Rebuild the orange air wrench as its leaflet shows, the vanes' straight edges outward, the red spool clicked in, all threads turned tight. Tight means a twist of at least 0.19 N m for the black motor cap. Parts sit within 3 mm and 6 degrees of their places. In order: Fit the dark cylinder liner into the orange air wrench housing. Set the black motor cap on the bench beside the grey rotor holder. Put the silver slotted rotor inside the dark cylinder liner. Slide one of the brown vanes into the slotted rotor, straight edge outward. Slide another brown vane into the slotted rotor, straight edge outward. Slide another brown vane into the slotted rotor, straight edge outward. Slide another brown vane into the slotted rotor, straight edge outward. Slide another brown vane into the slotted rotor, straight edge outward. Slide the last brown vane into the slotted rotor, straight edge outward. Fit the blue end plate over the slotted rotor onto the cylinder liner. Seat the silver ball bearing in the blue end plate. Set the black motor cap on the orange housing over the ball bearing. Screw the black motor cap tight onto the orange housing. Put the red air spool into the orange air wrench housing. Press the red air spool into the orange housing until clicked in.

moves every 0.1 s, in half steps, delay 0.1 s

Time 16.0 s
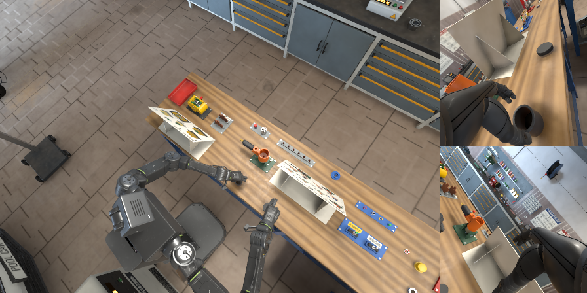C568 R525797280524594524536468587081t513489603i520589604m505590605r491534556l482532551e483761177 L484870332500600500400500490064t513499604i520422605m506423605r492466555l483467550e389814351

hold
L496500503
hold
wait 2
L494510499
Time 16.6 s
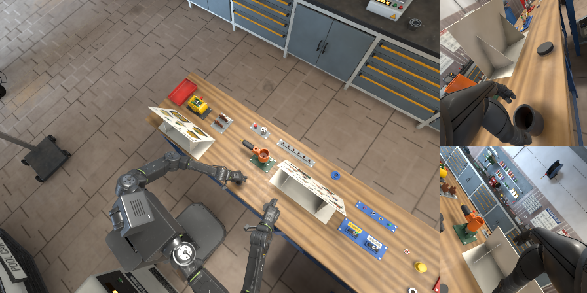C568 R525797280524594524536468587081t513489603i520589604m505590605r491534556l482532551e483761177 L484870333500600500400500490064t513499604i520422605m506423605r492466555l483467550e389814351

L493524501
L491534500
L494534499
L496522500
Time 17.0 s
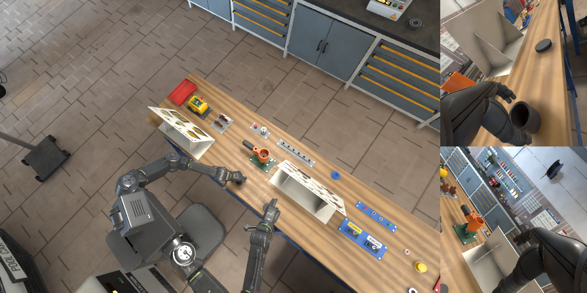C568 R525797280524594524536468587081t513489603i520589604m505590605r491534556l482532551e483761177 L484874333500600500400500491064t513499604i520422605m506423605r492466555l483467550e389815350

hold
hold
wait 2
Lt500495500i500505500m500505500
hold
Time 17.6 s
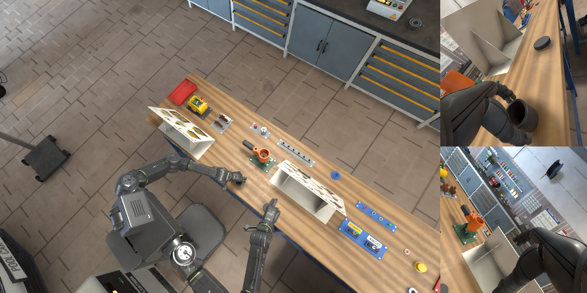C568 R525797280524594524536468587081t513489603i520589604m505590605r491534556l482532551e483761177 L484877333500600500400500491062t513498604i520423605m505424605r492466555l483467550e389816349

Lt500495500m500505500
Lt500495500i500505500m500505500
Lt500495500i500505500m500505500
Lt500495500i500505500m500505500
Lt500495500i500499500m500499500
Lt500494500i500502500m500503500
